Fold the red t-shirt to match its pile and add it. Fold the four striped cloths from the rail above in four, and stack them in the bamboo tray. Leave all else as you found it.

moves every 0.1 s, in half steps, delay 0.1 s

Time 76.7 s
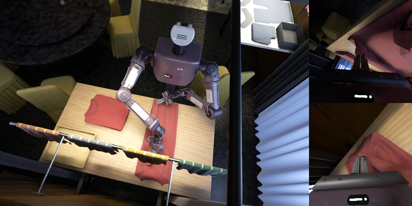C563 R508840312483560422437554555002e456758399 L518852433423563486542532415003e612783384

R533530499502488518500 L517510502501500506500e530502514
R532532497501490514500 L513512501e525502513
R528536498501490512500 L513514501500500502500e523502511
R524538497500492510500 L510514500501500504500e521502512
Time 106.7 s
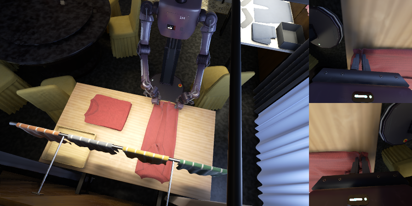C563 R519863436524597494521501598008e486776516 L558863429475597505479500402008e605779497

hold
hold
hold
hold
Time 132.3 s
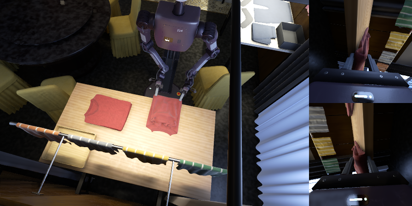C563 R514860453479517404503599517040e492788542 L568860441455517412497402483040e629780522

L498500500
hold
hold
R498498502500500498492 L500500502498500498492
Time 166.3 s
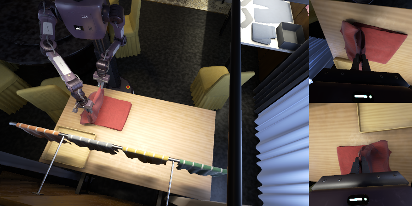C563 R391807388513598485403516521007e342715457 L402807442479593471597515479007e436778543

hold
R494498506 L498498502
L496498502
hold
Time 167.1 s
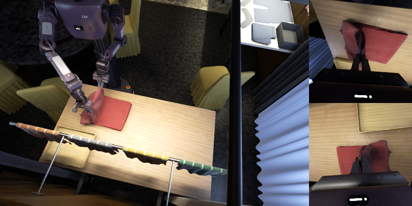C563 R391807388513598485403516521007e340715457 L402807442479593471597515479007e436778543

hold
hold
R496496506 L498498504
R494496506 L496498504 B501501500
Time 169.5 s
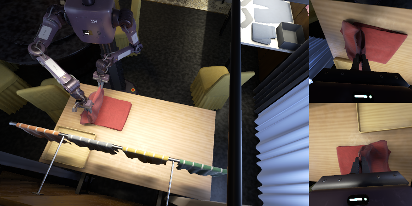C563 R390807388513598484404516521007e330712446 L402807442479593471597515479007e469778526

R473498519 L473500519 B508514500
R473498519 L473498521 B508514500
R473498521 L473498521 B508514500
R471498521e472492509 L473498519 B508515500
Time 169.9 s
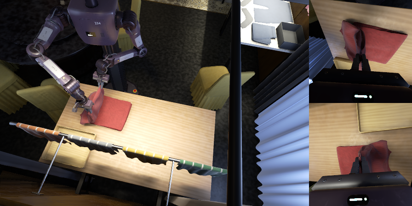C563 R391807388513598485404516521007e329712444 L402807442479593471597515479007e478778517

R471498519e474490509 L473500519 B508515500
R473498519 L473500521 B508514500
R475500521 L473498521 B509514500
R473500521 L473498519 B509515500
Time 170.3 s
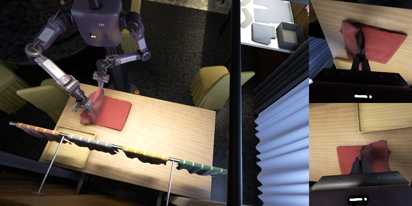C563 R391807388513598485403516521007e328710442 L402807442479593471597515479007e486778507

R473498519 L473498519 B508515500
R473498519 L473498519 B508514500
R475498521 L473498521 B508514500
R475498519 L475498521 B508514500
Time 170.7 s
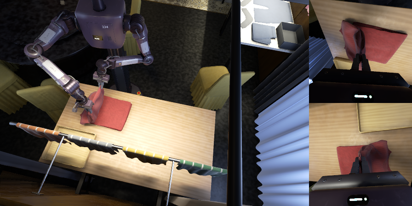C563 R391807388513598485404516521007e328710441 L402807441479593471597515479007e492777497

R475498517 L475498519 B507513500
R475498517 L477498517 B507513500
R475498519 L477498517 B507513500
R479498519 L477498519 B507512499
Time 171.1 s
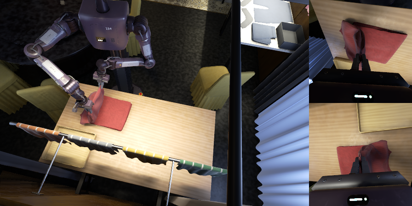C563 R391807388513598485403516521007e328709441 L403807441479593471597515480007e496777488

R481500517 L479498517 B507512500
R478500515 L481500517 B507511500
R480498515 L482500515 B506511500
R480498515 L482498515 B506510500
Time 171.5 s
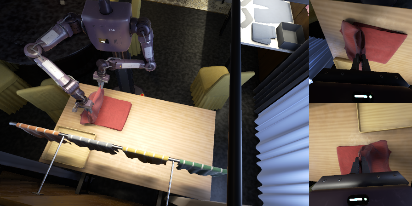C563 R391807388513598485404516521007e329709441 L402807441479593471597515479007e498777481

R482498515 L482498515 B506510500
R484496513 L484498513 B505509500
R486498510 L486498512 B505508500
R488498512 L488498512 B504508500
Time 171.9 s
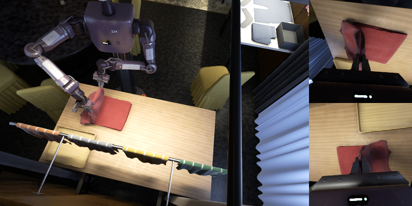C563 R391807388513598485404516521007e329709442 L403807441479593471597515479007e499777476

R490498510 L488498510 B504507500
R490498510 L490498508 B504506500
R492498508 L490498508 B503505500
R492498506 L492500508 B502505500
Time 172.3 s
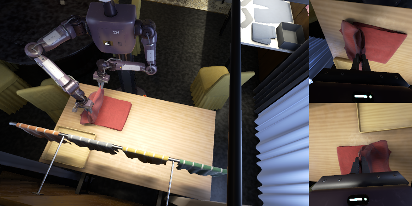C563 R391807388513598485404516521007e330709442 L403807441479593471597515479007e500777472

R494498508 L494498508 B502504500
R496498508 L498498506 B502503500
R498498504 L500498504 B502502500
L500500504 B501502500
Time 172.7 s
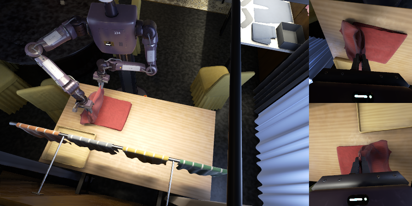C563 R391807388513598485404516521007e330708442 L403807441479593471597515479007e500777471

R500498502
hold
hold
hold
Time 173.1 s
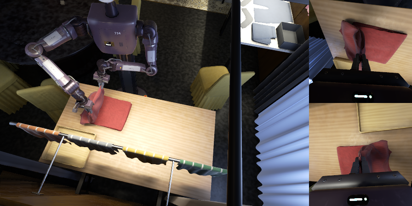C563 R391807388513598485404516521007e330708442 L403807441479593471597515479007e501777470

L500498502
hold
hold
hold
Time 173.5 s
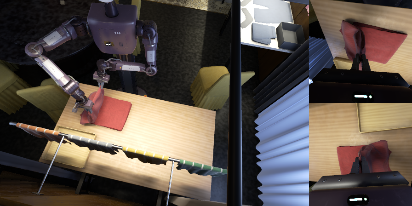C563 R391807388513598485404516521007e330708442 L403807441479593471597515479007e501777470

R504498502 L504498502
R512502500500500502500 L512502500500500502500
R522504497498500504500 L522506499
R528506495498500504500 L528506497500498504500
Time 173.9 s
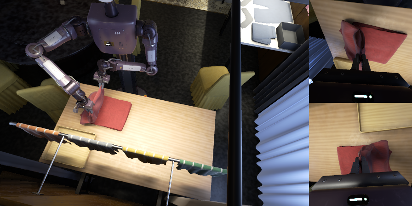C563 R392807388512598485403515521007e331709441 L404807441478593471597516479007e502777471

R528506495500500504500 L528506497500498504500
R526506497500500504500 L526506497500500504500
R524506497498498504500 L524506497
R522510497498500504500 L522512497500500502500
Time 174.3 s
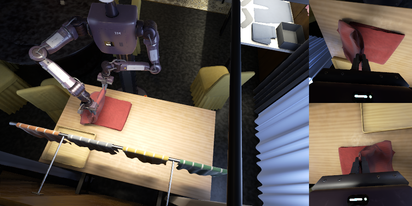C563 R398809386510598484403513521007e336710437 L410809440476593472596519480007e508777475

R522516497498500504500 L522518497502500504500
R522518497498500506500 L522520499
R522518499 L522518499500498504500
R522518497498500504500 L522518497500498504500
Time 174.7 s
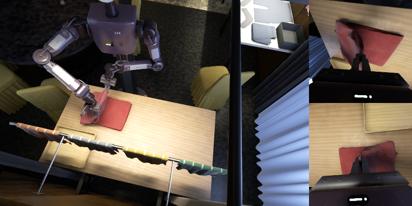C563 R403813385506598483403510520007e342712433 L414813439474593473596521480007e512777483

R520518497498500504500 L522520497502500504500
R520518497498500504500 L522518497
R520518499498500504500 L520518499500500502500
R520518497500500506500 L520518497502500504500
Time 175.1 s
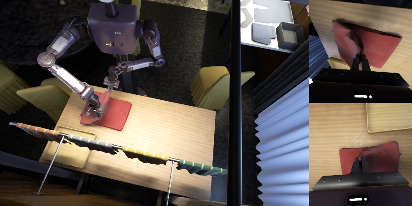C563 R407817384504598482402508521007e347715430 L419817438471592474595524480007e514777492

R520518497500500506500 L522520497502500504500
R522520499498500504500 L520520499500500504500
R522520499498500504500 L520520497500498504500
R520518497498500504500 L520520497502498504500
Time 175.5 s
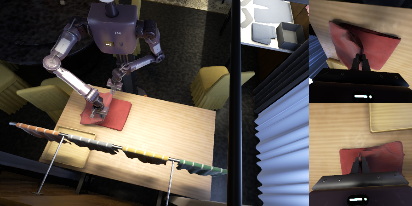C563 R412822383500598482402504521007e354718427 L423822437469592475594527480007e514777502

R520520497498500504500 L520520497502500504500
R520520497498500504500 L520520497
R520520497498500504500 L520520497500500502500
R520520497498500504500 L520522497502500504500
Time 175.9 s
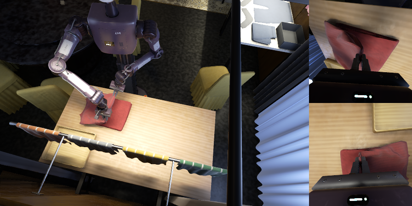C563 R416827382497598481402502521007e360721426 L427827436467591476594529480007e511775511

R520520497498500504500 L520522499502500504500
R520520497498500504500 L520520499500500504500
R520520497498500504500 L520520497502500504500
R520522499500500506500 L520522497502500504500
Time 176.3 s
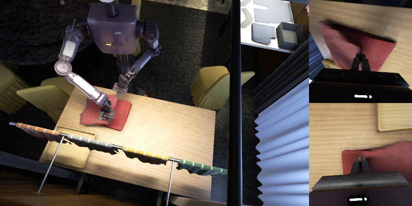C563 R420832381495598480402499521007e367725424 L432832435464590477593532480007e507774518

R520522497498500506500 L522524497
R522522497498498506500 L524524497502500502500
R524522497498498506500 L522522497502500504500
R522522497498500506500 L522524497
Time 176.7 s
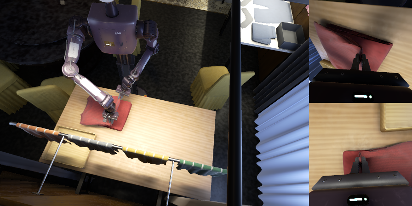C563 R425838380490597479402495520007e376728424 L437838434462590479592535480007e503773522

R520524499498500506500 L522524497502500504500
R522522497498500506500 L520524497502500504500
R520520497498500506500 L518522499
R512510500 L512512500500500502500
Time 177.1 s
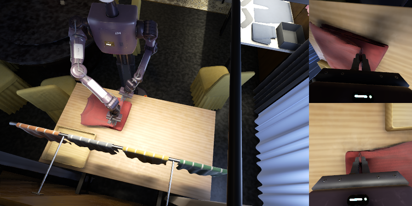C563 R430843379486597478403490520007e387733425 L441843433459589480591537481007e500773522

R504502504
hold
hold
hold
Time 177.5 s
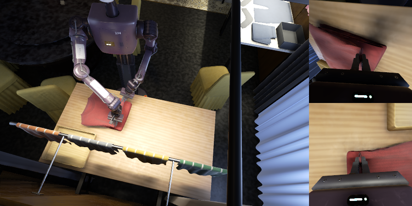C563 R431844379485596478403490520007e390734426 L442844432459589480591538481007e500773522

hold
R500498500
R500500498
hold
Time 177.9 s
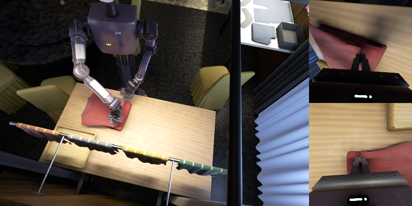C563 R431844378485596478403490520007e390734426 L442844432459589480591538481007e500773522

hold
hold
hold
Re500512504
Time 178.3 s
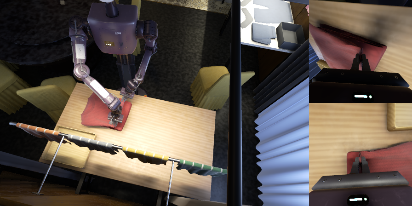C563 R431845378485596478403490520007e390734426 L442844432459589480591538481007e500773522

Re490526510
Re486534514
Re485538519
Re489536518
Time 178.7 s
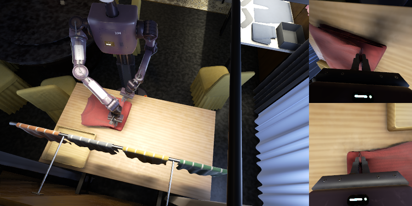C563 R432844378485596478403490520007e388739428 L442844432459589480591538481007e500773522

Re491532518
Re493532520
Re493534522
Re495534524
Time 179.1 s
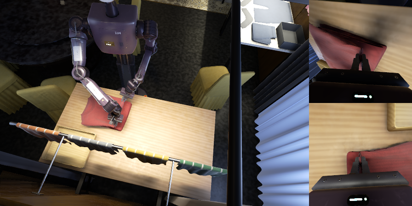C563 R431844378485596478403490520007e385746433 L442844432459589480591538481007e500773522

Re497532524
Re497532526
Re499532526
R504502502498500502500 L504504500
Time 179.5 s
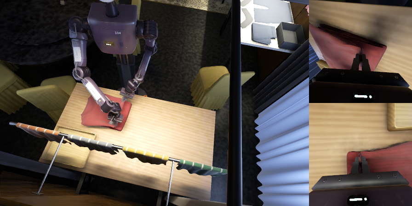C563 R431844378485596478403490520007e383754439 L442844432459589480591538481007e500773522

R510508500496500504500e512508508 L510508500500500502500
R512510498494500504500e516504503 L512512500500500504500
R514512500494498504500 L514512500502500504500
R514510500494498504500 L512512500
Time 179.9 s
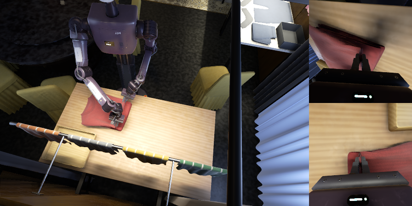C563 R433847378483595476403488521007e384757441 L445847432457588481590539481007e499773522

R512512500494500504500 L512512500500498504500
R512512500494500504500 L512512498
R512512500496498504500 L512514500502500502500
R512514500 L512514500502502502500
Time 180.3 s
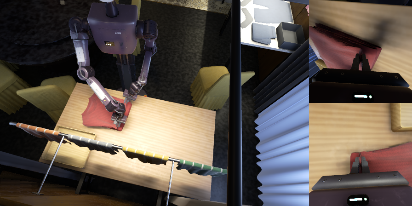C563 R436850377480594472403485521007e389756441 L447850432455587481589541481007e498773521

R512514500498500502500 L512514498502500502500
R512516500496500502500 L514516500502500502500
R514518500496500502500 L516518497502500502500
R514516500 L514516498
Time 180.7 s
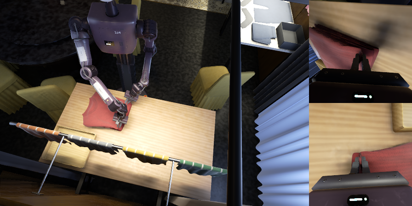C563 R438852377477592470404482521008e394755441 L449852431453586482588544481008e498774519

R510514500500498498500
hold
R510514502
hold
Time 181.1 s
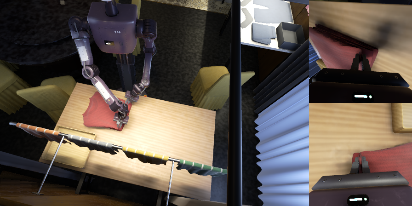C563 R438852377475592470404480520008e398755441 L449852431451586483587546481009e497775518

hold
R508510502 L510506500
R508502502 L508500500
R506498502 L506496500
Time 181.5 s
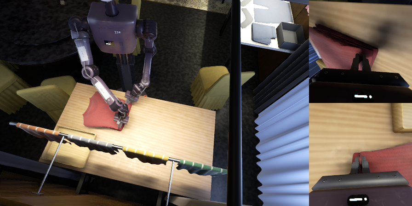C563 R438852377475592470404481520008e397755441 L450852431452586483587545481008e497775518

R504494502 L504492502
R506490502 L506490502
R508490502500500498517 L510492502500500498516
R508492502 L510492502
